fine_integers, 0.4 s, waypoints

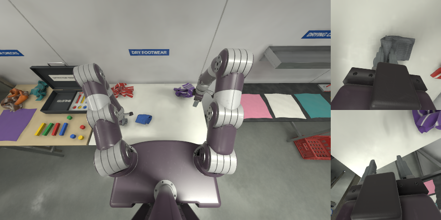R 470 -226 1013, 1 0 -100, 94 -35 1, 60. L 354 363 897, 8 32 -94, 98 16 14, 16. Base. Head 0 60. Camera 10 1 1690, 50 0 -87, 0 -100 0
47031,-22630,101322,25717,17929,106,6012,35408,36319,89729,-19001,-22742,-4498,1553,0,0,0,3,10477

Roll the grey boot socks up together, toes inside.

47041,-22601,101314,25724,17934,113,6012,35608,36319,91129,-18329,-21609,-1667,838,-4,-5,1,0,10477
